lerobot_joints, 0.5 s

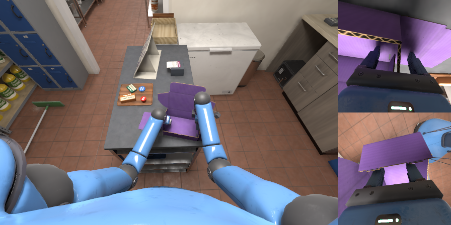R joints -14 19 87 -7 -109 -71, 528 -132 90, -2 -12 -99, -99 13 1, 60. L joints -16 10 85 -4 -74 10, 557 89 19, 35 -4 -93, 11 99 0, 76. Torso joints 804. Base. Camera 97 7 837, 55 6 -83, 10 -99 0
{"right_j1.pos": -13.6, "right_j2.pos": 19.1, "right_j3.pos": 87.2, "right_j4.pos": -6.7, "right_j5.pos": -109.2, "right_j6.pos": -70.9, "right_grip.pos": 64, "left_j1.pos": -16.3, "left_j2.pos": 9.6, "left_j3.pos": 85.4, "left_j4.pos": -3.5, "left_j5.pos": -74.4, "left_j6.pos": 10.2, "left_grip.pos": 81, "t1.pos": 803.6, "forward.pos": 0.0, "left.pos": 0.0, "turn_left.pos": 0.0}

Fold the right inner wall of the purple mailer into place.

{"right_j1.pos": -13.7, "right_j2.pos": 19.0, "right_j3.pos": 85.8, "right_j4.pos": -6.7, "right_j5.pos": -107.5, "right_j6.pos": -70.7, "right_grip.pos": 59, "left_j1.pos": -16.4, "left_j2.pos": 8.8, "left_j3.pos": 84.4, "left_j4.pos": -3.7, "left_j5.pos": -71.8, "left_j6.pos": 10.5, "left_grip.pos": 81, "t1.pos": 802.5, "forward.pos": 0.1, "left.pos": 0.0, "turn_left.pos": 0.0}
